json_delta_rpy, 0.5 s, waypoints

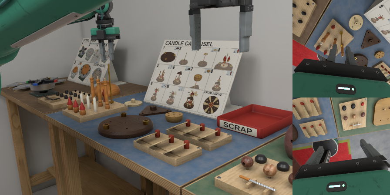R 499 -456 303, 0 0 -100, 0 -100 0, 110. L 659 247 218, 0 0 -100, 50 -86 0, 26. Base. Camera -12 -865 362, 59 77 -24, 78 -62 -6

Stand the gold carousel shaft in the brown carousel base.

{"right": {"position": {"x": 0.0, "y": 0.0, "z": 0.1}}, "left": {"position": {"x": -0.2, "y": 0.8, "z": -44.1}}}
